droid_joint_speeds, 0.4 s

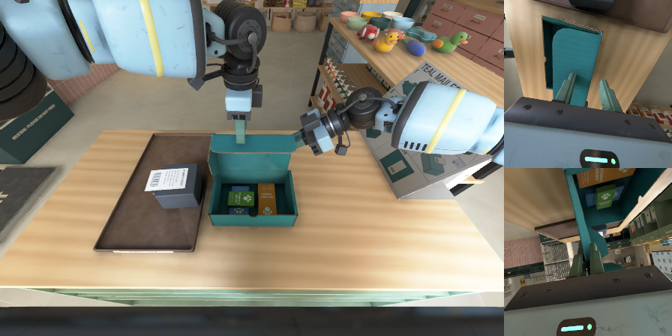R joints 118 40 -103 86 -34 47 -75, 565 -80 181, -2 83 -55, -100 -3 0, 8. L joints 138 8 -108 73 -68 83 -32, 562 25 239, 0 2 -100, 100 -4 0, 43. Torso joints 391. Base. Head 0 50. Camera 196 0 539, 64 0 -77, 0 -100 0

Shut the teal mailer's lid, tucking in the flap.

[0.00, 0.00, 0.00, 0.00, 0.00, 0.00, 0.00, 0.94, -0.23, -0.15, 0.01, -0.44, 0.17, 0.24, -0.27, 0.61, 0.000, 0.000, 0.000, 0.000, 0.00, 0.00]
